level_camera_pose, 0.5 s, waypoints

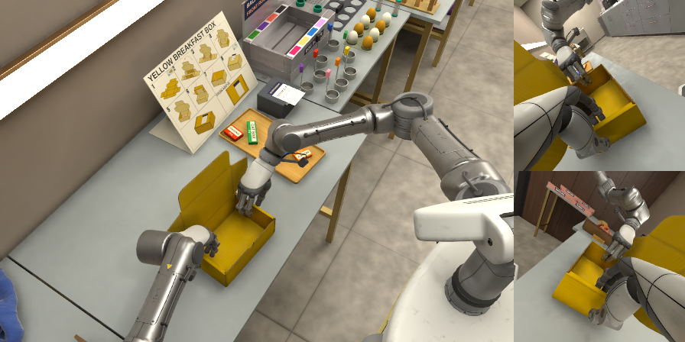R -8 1103 742, -11 98 -14, -65 -18 -74, 33, tips 15 26 134, 25 75 136, 7 75 135, -11 44 71. L -139 1104 579, 1 100 2, -59 2 -81, 30, tips 15 -27 134, 25 -73 135, 6 -74 135, -11 -44 71. Base. Camera 1969, 0 78 62, 100 0 0
R498776436489598486435482426033t500500500i500500500m500500500r500500500 L465776395501600502441502419030t500500500i500500500m500500500r500500500 B500500500

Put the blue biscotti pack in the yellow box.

R504762438489599488423484438059t498487500i500513500m500513500 L463761386507600505453507412030
